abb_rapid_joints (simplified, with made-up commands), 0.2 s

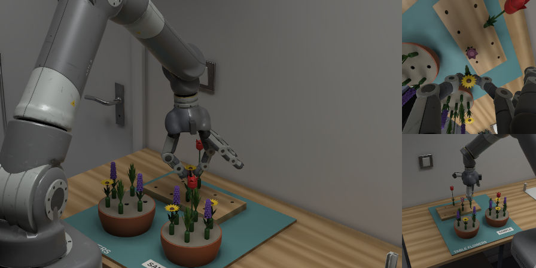R joints -27 33 -9 96 -14 57 34, 616 180 1037, 6 -5 -100, 86 -50 8, 13, tips 0 -22 175, 30 120 161, 0 15 176, -30 119 162. Torso joints 841. Base. Camera -396 -878 1724, 65 66 -37, 72 -69 3
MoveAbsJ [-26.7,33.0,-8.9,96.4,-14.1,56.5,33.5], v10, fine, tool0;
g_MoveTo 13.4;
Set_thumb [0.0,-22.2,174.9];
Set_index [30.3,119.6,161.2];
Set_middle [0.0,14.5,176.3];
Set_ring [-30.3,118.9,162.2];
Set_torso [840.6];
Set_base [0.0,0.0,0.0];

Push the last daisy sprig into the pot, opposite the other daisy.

MoveAbsJ [-30.3,27.8,-9.0,102.4,-14.5,55.8,37.3], v300, fine, tool0;
g_MoveTo 0.0;
Set_thumb [0.0,-0.8,165.2];
Set_index [30.3,111.7,167.2];
Set_middle [0.0,-15.9,160.4];
Set_ring [-30.3,111.0,168.5];
Set_base [0.1,0.0,0.0];
